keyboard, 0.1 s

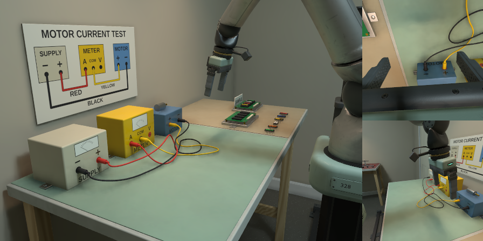R 119 190 1045, -18 98 10, -49 0 -87, 110. Base. Camera 363, 0 28 96, 100 1 0

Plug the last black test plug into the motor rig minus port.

esc
